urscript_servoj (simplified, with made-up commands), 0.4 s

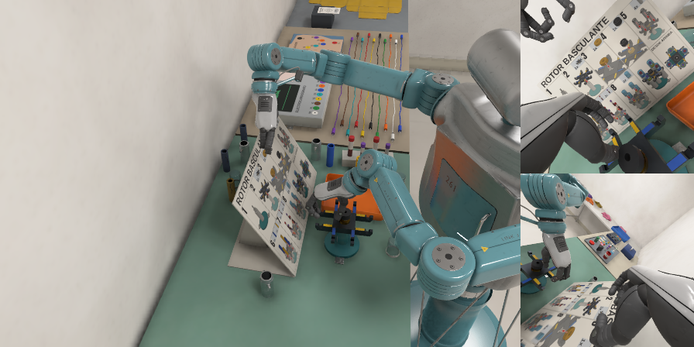R joints 101 52 -64 80 107 -87 -31, 547 -272 301, -1 0 -100, 45 89 0, 24, tips 16 19 106, 17 74 108, 6 44 74. L joints 92 -1 -86 99 49 -82 70, 442 -136 138, 0 0 -100, -86 51 0, 39, tips 9 -20 124, 24 -73 126, 6 -73 126. Torso joints 270. Base. Camera 825 559 1020, -21 -70 -68, -94 33 -6
right: servoj([1.7635, 0.9080, -1.1115, 1.3986, 1.8718, -1.5126, -0.5448])
right: rq_move(191)
right: set_thumb([0.016, 0.019, 0.106])
right: set_index([0.017, 0.074, 0.108])
right: set_middle([0.006, 0.044, 0.074])
left: servoj([1.6032, -0.0133, -1.5036, 1.7286, 0.8549, -1.4242, 1.2131])
left: rq_move(152)
left: set_thumb([0.009, -0.020, 0.124])
left: set_index([0.024, -0.073, 0.126])
left: set_middle([0.006, -0.073, 0.126])
set_torso([0.270])
set_base([0.000, 0.000, 0.0000])

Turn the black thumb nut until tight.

right: servoj([1.7660, 0.9048, -1.1118, 1.3968, 1.8711, -1.5137, -0.5428])
left: servoj([1.6088, -0.0216, -1.5232, 1.8499, 0.8407, -1.4898, 1.3269])
left: rq_move(161)
left: set_thumb([0.018, -0.022, 0.124])
set_base([0.000, 0.000, -0.0004])
